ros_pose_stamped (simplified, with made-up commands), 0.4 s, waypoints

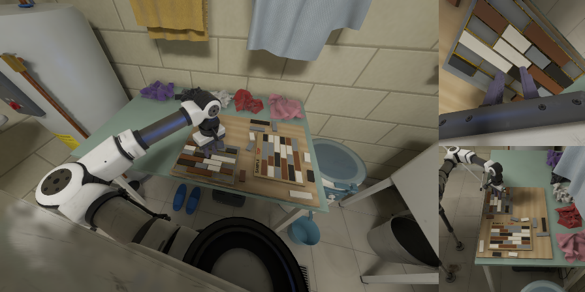R 587 175 851, 0 1 -100, -83 55 0, 28. Base. Camera 244 24 1320, 62 20 -76, 31 -95 0
pose: {position: {x: 0.5868, y: 0.1747, z: 0.8513}, orientation: {x: -0.473, y: 0.881, z: 0.001, w: 0.003}}
gripper: {position: 0.0280}
base: {forward: 0.0000, left: 0.0000, turn_left: 0.000}

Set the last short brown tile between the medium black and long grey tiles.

pose: {position: {x: 0.5681, y: 0.0945, z: 0.8493}, orientation: {x: -0.267, y: 0.964, z: -0.001, w: 0.002}}
base: {forward: -0.0001, left: -0.0001, turn_left: 0.000}
